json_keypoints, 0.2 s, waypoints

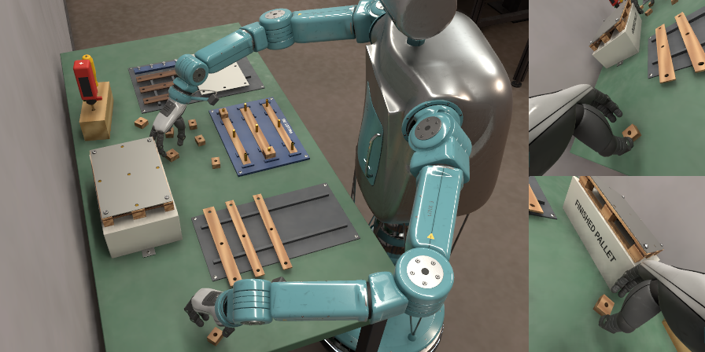R 655 -100 34, 2 1 -100, 75 66 2, 46, tips 15 15 125, 22 75 126, 3 78 126. L 521 456 46, 0 0 -100, -82 58 -1, 40, tips 15 -19 124, 21 -74 125, 4 -75 125. Base. Camera 446 1015 1016, -3 -71 -70, -100 4 0
{"right": {"points": [653.1, -101.3, 154.0, 630.3, -121.5, 33.3, 679.8, -78.0, 34.7], "thumb": [14.7, 15.4, 124.6], "index": [21.5, 74.6, 125.6], "middle": [3.2, 78.0, 125.8]}, "left": {"points": [520.8, 456.7, 165.6, 496.7, 473.8, 45.5, 545.9, 438.9, 45.8], "thumb": [14.8, -19.2, 124.0], "index": [21.3, -74.2, 125.4], "middle": [4.1, -74.7, 125.1]}, "base": [0.0, 0.0, 0.000]}

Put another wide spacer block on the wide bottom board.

{"right": {"points": [656.7, -95.1, 151.6, 630.4, -118.7, 31.7, 682.7, -72.2, 31.5], "thumb": [14.8, 14.8, 123.8], "index": [19.5, 83.6, 124.6], "middle": [6.2, 78.8, 124.8]}, "left": {"points": [523.0, 460.1, 152.6, 499.0, 477.6, 32.6, 547.9, 443.0, 32.7], "thumb": [14.6, -19.1, 123.9], "index": [21.3, -74.0, 125.9], "middle": [4.1, -74.5, 125.0]}}
